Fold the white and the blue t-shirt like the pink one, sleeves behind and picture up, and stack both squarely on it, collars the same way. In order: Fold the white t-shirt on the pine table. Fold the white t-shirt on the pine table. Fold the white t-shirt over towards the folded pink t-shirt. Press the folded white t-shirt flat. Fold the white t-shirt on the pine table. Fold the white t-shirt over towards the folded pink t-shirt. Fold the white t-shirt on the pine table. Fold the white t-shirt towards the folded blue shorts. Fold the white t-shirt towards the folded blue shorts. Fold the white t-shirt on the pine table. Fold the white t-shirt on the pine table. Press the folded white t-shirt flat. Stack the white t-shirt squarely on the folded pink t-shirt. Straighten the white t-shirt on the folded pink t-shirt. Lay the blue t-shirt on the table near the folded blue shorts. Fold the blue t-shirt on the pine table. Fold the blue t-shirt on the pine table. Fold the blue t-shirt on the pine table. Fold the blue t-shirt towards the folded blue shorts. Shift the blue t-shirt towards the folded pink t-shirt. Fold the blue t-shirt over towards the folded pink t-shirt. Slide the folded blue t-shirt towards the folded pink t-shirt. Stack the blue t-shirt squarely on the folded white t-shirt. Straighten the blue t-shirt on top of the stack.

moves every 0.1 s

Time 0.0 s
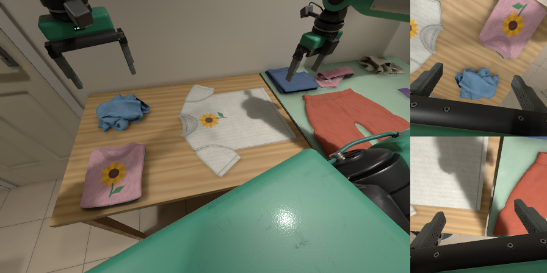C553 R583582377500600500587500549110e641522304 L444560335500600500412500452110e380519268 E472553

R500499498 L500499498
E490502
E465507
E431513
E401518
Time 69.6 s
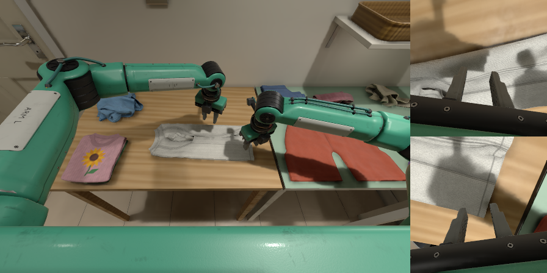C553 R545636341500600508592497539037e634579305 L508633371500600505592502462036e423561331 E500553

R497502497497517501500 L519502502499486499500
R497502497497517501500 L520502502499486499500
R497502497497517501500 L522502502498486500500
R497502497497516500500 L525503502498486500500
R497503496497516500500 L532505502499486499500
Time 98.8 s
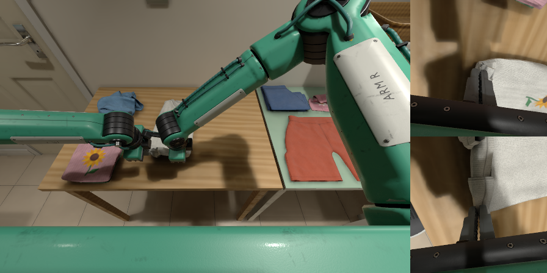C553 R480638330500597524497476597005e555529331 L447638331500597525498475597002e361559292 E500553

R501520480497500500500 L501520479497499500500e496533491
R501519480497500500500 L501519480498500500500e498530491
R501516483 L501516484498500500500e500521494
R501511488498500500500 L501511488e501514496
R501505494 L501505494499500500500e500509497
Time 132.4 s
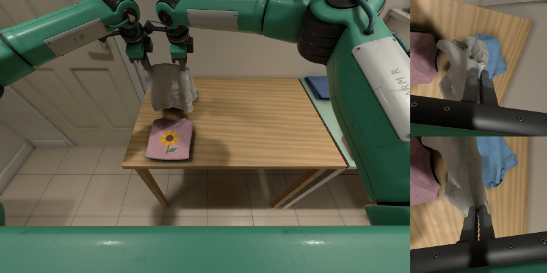C553 R479591399499595532497468595004e559529331 L446591398500595533497467594005e383549313 E500553

R500521500509499500500e501503501 L500520499509499500500
R500521498509499500500 L500521498509499499500
R500520496508499500500 L500520496508499499500
R500517491505499499500 L500516490506499499500
R501512486503499499500 L501512484503499500500
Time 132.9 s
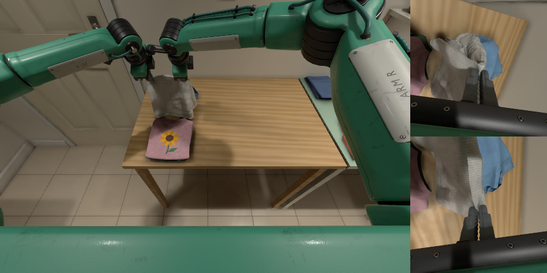C553 R479602398499589545495455589004e560530331 L446602397500589546495454589005e377555308 E500553

R501506480502499500500 L501507479502499500500
R502503477 L501504477
R502502476 L502501476
R502501476e502493498 L502501476e492498493
R502500476 L502500476
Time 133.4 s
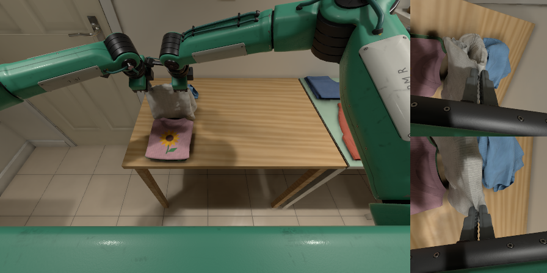C553 R479604388499588547494453588004e564527331 L446605385499588547494453588005e372556304 E500553

R502499476 L502499476
R502500476 L502500476
R503500476 L502501476
R502501476 L502502476
R502503476 L502503477
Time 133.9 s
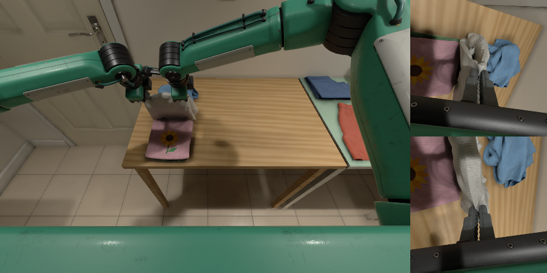C553 R480605376499588547494453588004e566524330 L447605373499588547494453588005e367557299 E500553

R502505476e498496499 L502504477
R502507477 L502506477
R501508478 L502508478
R501509479 L501509479
R502507483 L501508483e497501496
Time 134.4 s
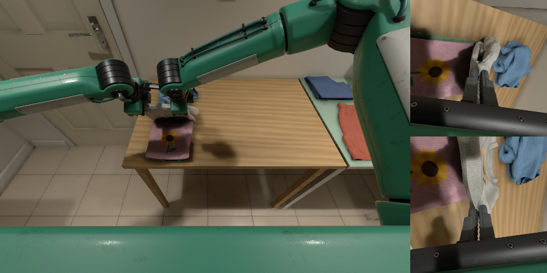C553 R480610364499588547494453588004e566523330 L447609362499588547494453588005e364559296 E500553

R502505487 L501505488
L502502493
R501501497
hold
hold
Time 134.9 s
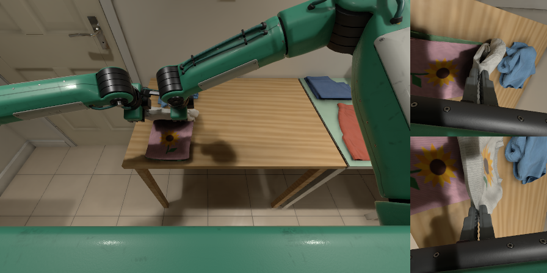C553 R481611361499588547494453588004e566523330 L448612359499588547494453588005e363559295 E500553

L500498499500500500500
hold
L501499499
hold
R501501496 L501501496
R501503492 L501503493
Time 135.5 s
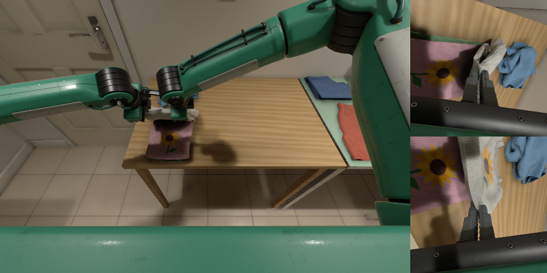C553 R481612361499588547494453588004e566523330 L448612358499588547494453588005e363559295 E500553

R501506487501501500500 L501506488
R502509484 L502509485
R502512482 L502511483500501501500
R502512483e494504501 L502512483
R502512483500501500500 L501512484
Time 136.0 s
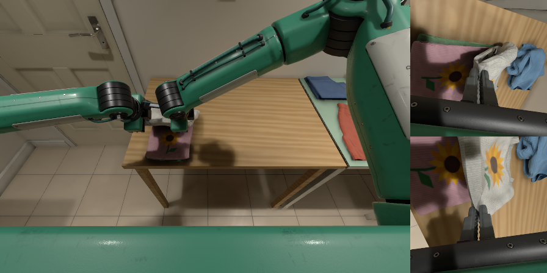C553 R481617353499588548495452588004e564525330 L448617352499588547495453588005e362562293 E500553

R501512483 L501512483
R501513482 L501513484500501500500
R501513483 L502513484
R502514484500501500500 L501514484
R502514485 L501514485e498517494
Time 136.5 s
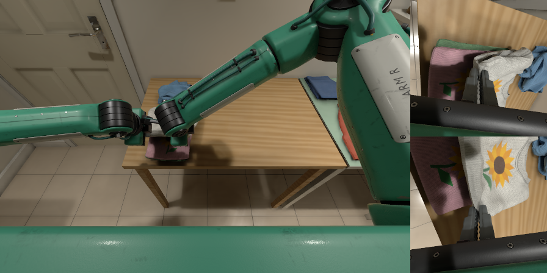C553 R482625345500588548496452588004e561528331 L448624343499588547496453588005e361566290 E500553

R501514484 L501514485e499522493
R501514484 L502514485500501501500e499523493
R501515485 L501514486e500521493
R501515486500501501500 L501515487e499520492
R501513488 L501513488e499516493
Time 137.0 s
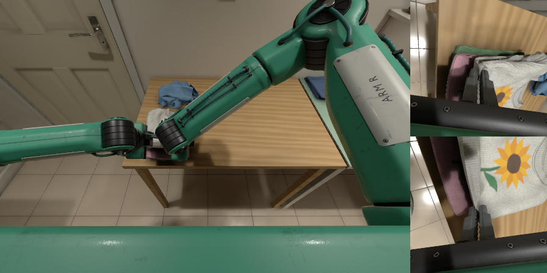C553 R482633337500588548497453588004e557533332 L449633336499588547497453588005e360577286 E500553

R501509491 L501509491e500511495
R502505494 L501505494e500506497
Le500502499
R501499499 L501499499
hold
hold
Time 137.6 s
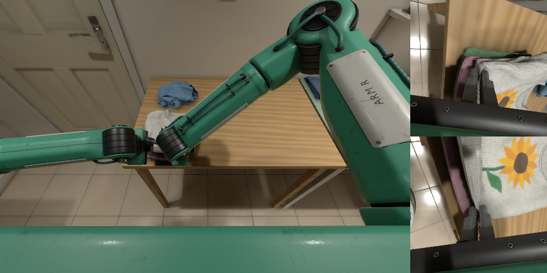C553 R482636335500588547498453588004e556535333 L449636334499588547497453588005e360580285 E500553

hold
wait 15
R501492503 L501492503500501500500
R501484508499500500500 L501484508
R501475513e511483497 L501475514499501501500
R500469517498500501500e512480495 L502469517
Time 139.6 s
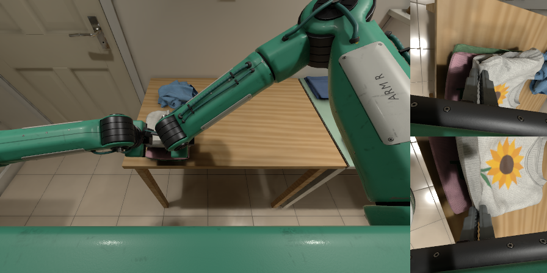C553 R482628339500589546497454589004e559531332 L449628339499589546498454589005e360578286 E500553

R500466520498500501500 L502466520499500500500
R501467520498500501500 L501466521498500500500
R501468521497500500500 L501467522497500500500
R500468522497500500500 L501468522497500500500
R500469524496500500500 L501469523497500500500e508485513
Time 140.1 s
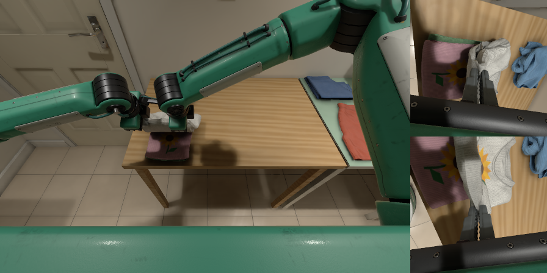C553 R481611351499591541498459591004e567523330 L449611350500591541498459591005e363570292 E500553

R500470524496500500500 L501470523496500500500e509484514
R501470525495500501500 L501470524495500501500
R501471524495500501500 L501471524494500500500
R501472525494500500500 L501471525494500500500
R500472525494500500500e498499500 L501471525494500500500
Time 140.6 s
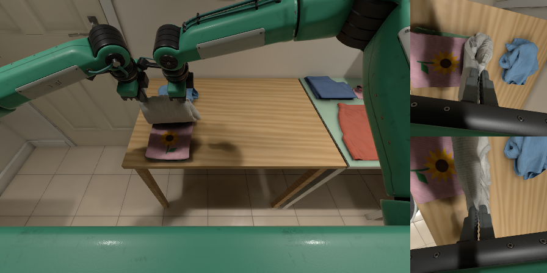C553 R481596364500595530498470595004e571521329 L448596363500595531499469595005e368562300 E500553

R500472524494500500500e496499500 L501472525494500501500
R501472524494501500500e493501501 L501472525493500501500
R501473524493502500500e490504502 L501472526492501501500
R501474523492502501500e487504502 L501473526492502500500
R500479518493502501500 L501479521494502500500
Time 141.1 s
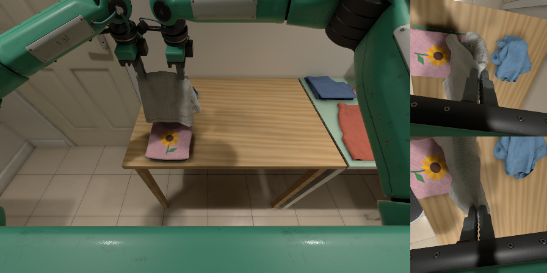C553 R481582377500599517500483599004e567521329 L448582377500599517501483599005e378555310 E500553

R501485513495501501500 L501485514496501501500
R501491506498501500500 L501491506498501501500
hold
hold
hold
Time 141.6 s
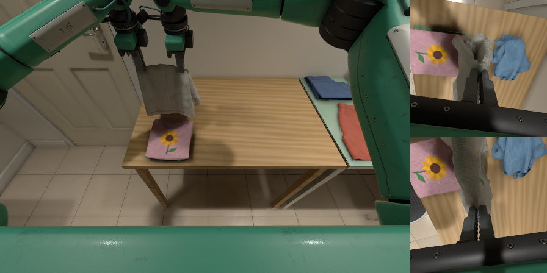C553 R481579380500599514502486599004e565521329 L448579380500599514502486599005e382552313 E500553

hold
hold
B501496500
B504486500
B508474500
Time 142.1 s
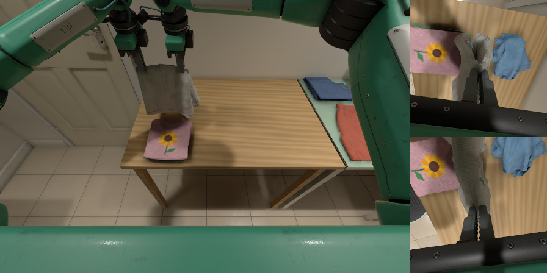C553 R481579380500599514502486599004e565521329 L449579380500599515502485599005e382552313 E500553

B511463500
R505500500499500501500 B514454500
B517446501
B518440501
R500499499 B519437501
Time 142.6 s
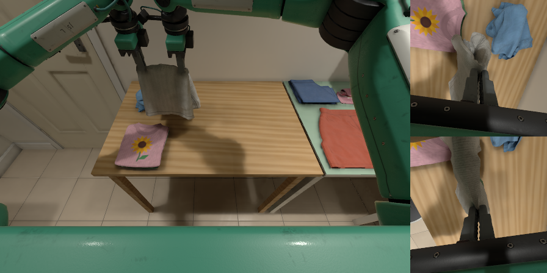C553 R481580380500599513502487599004e562521328 L449580380500599514502486599005e379552312 E500553

B519436500
B519438500
B518441500
B516447500
B514454500
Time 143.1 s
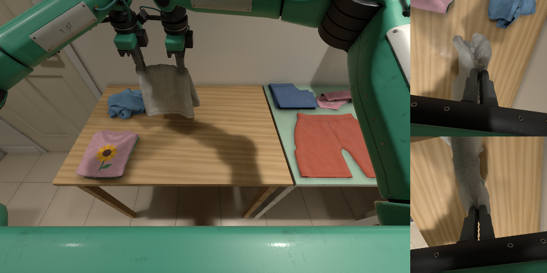C553 R481580380499599513502487599004e561521328 L448579380499599514502486599005e379552311 E500553

B511464500
B508474500
L498499499 B504486500
hold
hold
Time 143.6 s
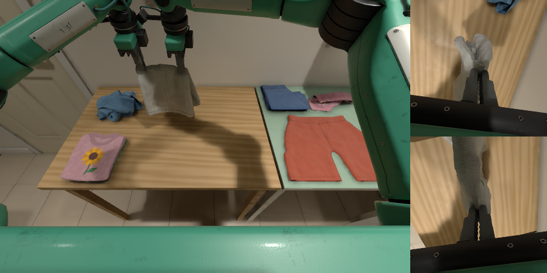C553 R481580380499599514502486599004e564521329 L448579380499599514502486599005e381552312 E500553

hold
hold
hold
hold
hold
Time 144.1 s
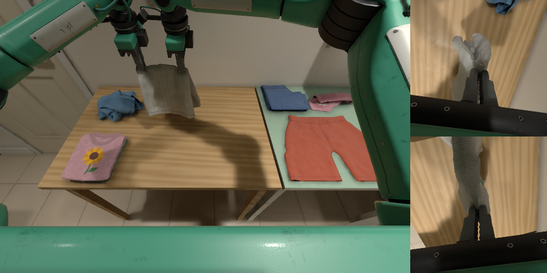C553 R481580380500599514502486599004e564521329 L448579380499599514502486599005e382552313 E500553

hold
hold
hold
R502499499
hold
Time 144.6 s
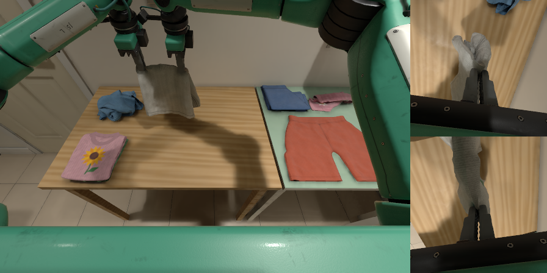C553 R481580380500599514502486599004e565521329 L448579380500599514502486599005e382552313 E500553

hold
hold
hold
hold
hold
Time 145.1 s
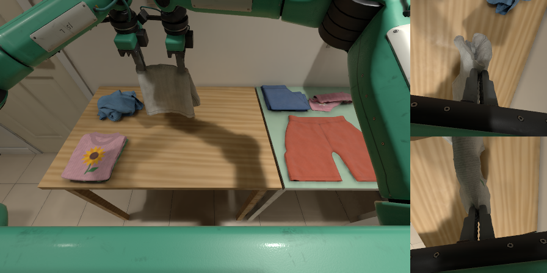C553 R481580380500599514502486599004e565521329 L448579380500599514502486599005e382552313 E500553

hold
hold
hold
hold
hold
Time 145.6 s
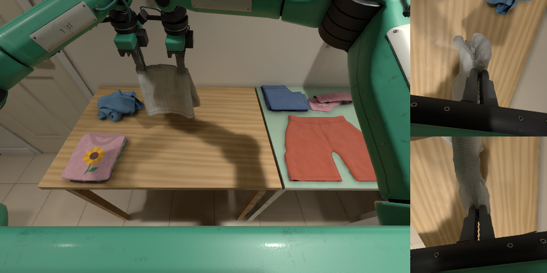C553 R481580380500599514502486599004e565521329 L448579380500599514502486599005e382552313 E500553

hold
hold
R507499496500502500500 L507499498500502500500
R514499492499504500500 L514499498499504500500
R523499488499507501500 L523499498499507501500
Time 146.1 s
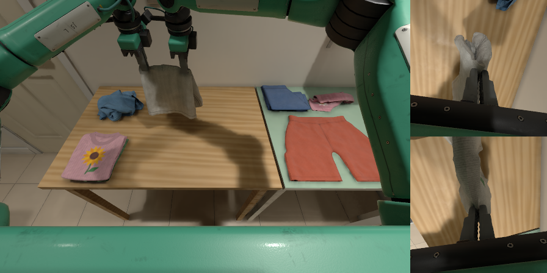C553 R485580378500599513506487599004e568521329 L452580380500599514506486599005e384552314 E500553

R529499485498509501500 L529499498499509501500
R531500483498510500500e528495495 L532500497499510501500
R530500483498510500500e527494494 L532500497498510500500
R530500483499511500500e527494493 L531500497498511500500
R530500483498512500500 L532501497499511500500
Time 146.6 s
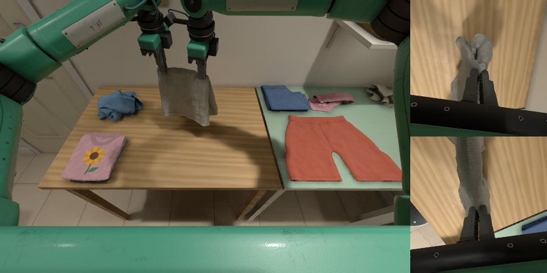C553 R500580370502599511524489596004e583517326 L468580379501599511525489596005e394552320 E500553

R530501483498512499500 L534501496500512499500
R529501484498512499500 L534501497499512499500
R528501484499513499500 L533501497499512499500
R527501484499513499500 L534501496499513499500
R526501484499513499500e520496491 L534501496500513499500
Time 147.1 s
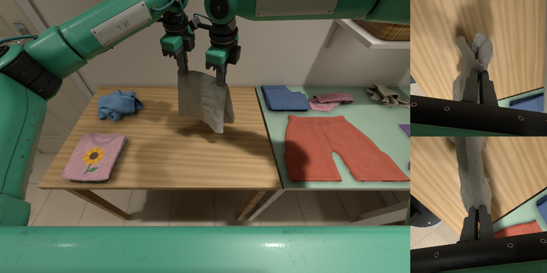C553 R515581363505600508546490588004e597516322 L486581378505600508546490588005e405552326 E500553

R525501485499513499500e518495490 L534501497500513499500
R524501486499513499500 L533501497500513499500
R522502486499514498500 L533501496500514499500
R521501486500515498500 L533501496500515498500
R519501485500516498500 L533502496500516498500
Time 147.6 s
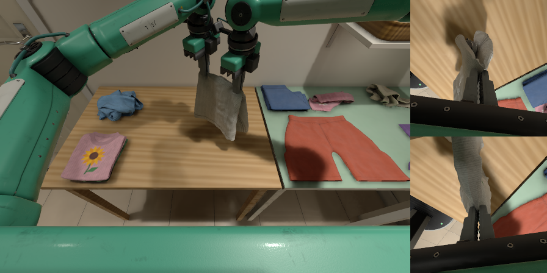C553 R527582356509599506567489574004e606513316 L503582378509599506566490574004e418552330 E500553

R518501485500516498500 L532502497500516498500
R518502485500516498500 L533502497500516498500
R517502485500517498500e509495492 L533502496501517497500
R517502486500517497500 L533502496501517497500
R516503486500517496500 L532502496501517497500
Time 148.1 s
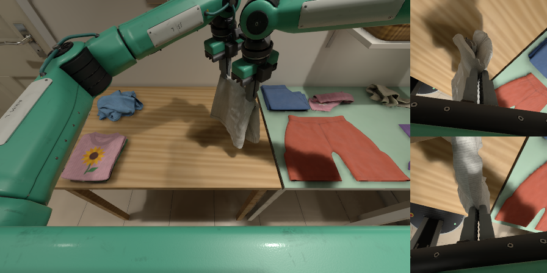C553 R537584349514599503585486550004e613511311 L521584377515599503585486550004e432553332 E500553

R516503487501517496500 L532503496502517497500
R516504488501516496500 L532504496502516496500
R516504488502516496500 L532504496502516496500
R517505489502515496500e505496494 L532505496502515495500
R517505490502514495500 L533505496503514495500
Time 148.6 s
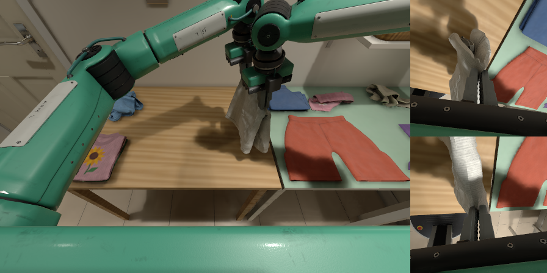C553 R546587344522598501595479523004e617509308 L539587375522598501595478523004e445555333 E500553

R517506491502513494500 L532506496503513495500
R518507493503512494500 L531507496503512494500
R519511494503510493500 L530510497503510493500
R519514496502508493500 L529514497503508493500
R516519497501506493500 L523520497502506492500
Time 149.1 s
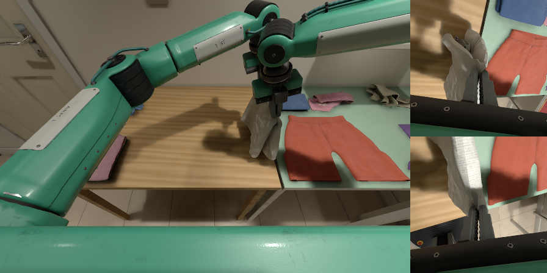C553 R557593341533595500594467504004e619509306 L555593375533595501594467504004e456559332 E500553

R512523497501504493500e492505509 L516524498502504492500
R500526498501502494500 L502526498501502494500
R488526498501501495500 L489526498500501496500
R480524499 L480523499500500497500
R475519499500500498500 L475520499500500498500
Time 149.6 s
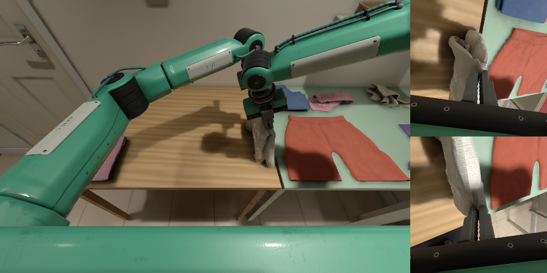C553 R553607341541591500591459501004e611513313 L553607374541591501591459502004e450570331 E500553

R472514499500500498500 L472515498500500498500
R470510499500500498500 L469510498500500498500
R469507499500500498500e467504516 L467508499
R468507499e467503514 L468507499500501499500
R469509499500500499500 L469509499500501498500
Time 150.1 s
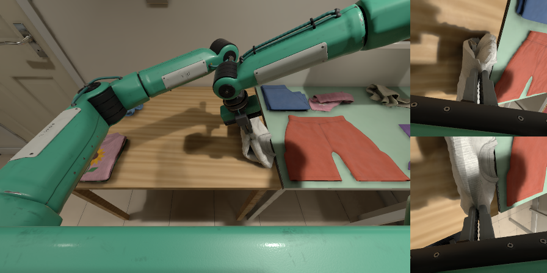C553 R537613341543590500590457501004e594515322 L537612374543590501590457501004e433576330 E500553

R470511500501500498500 L470511499
R471514499 L471514499500500499500
R472516499500500499500 L472516499500500499500
R474518499500500499500 L473518499499500498500
R475519499500500498500 L475519499
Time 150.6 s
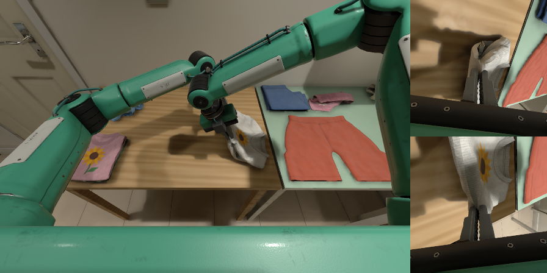C553 R523621340546589500589454501004e578522329 L522621374546589500589454502004e419583326 E500553

R476520499 L475520499500500499500
R476520500e471516507 L475520499
R476520499 L476521498
R475520499 L476521498
R476521499 L476521499
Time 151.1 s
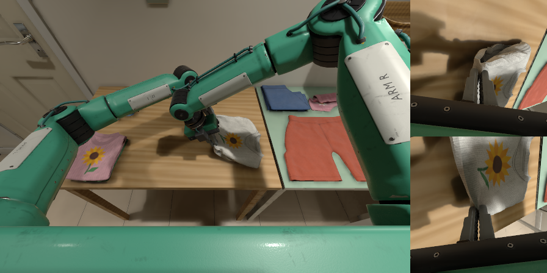C553 R510633340547588500588453501004e563531332 L509633373547588501588453502004e408589321 E500553

R476522500 L476521500
R477522500 L476521499
R478521499 L477520499
R482517499 L482517499
R487512499 L488512499
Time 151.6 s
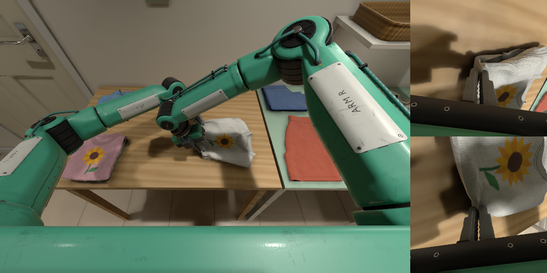C553 R498643340547588500588453501004e551542333 L498643373547588501588453502004e400593315 E500553

R494506499 L494506499
L498502499
hold
L501499499
hold
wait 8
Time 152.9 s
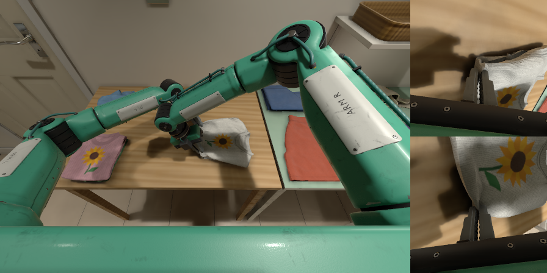C553 R497645340547588500588453501004e549544333 L497645373547589501588453502004e398594314 E500553

hold
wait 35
R501499499500500499510 L501499499500500499510
R501498499 L501498499
R501497499501500500508e497496499 L500497499500500500511
R500497500e497496499 L500496499
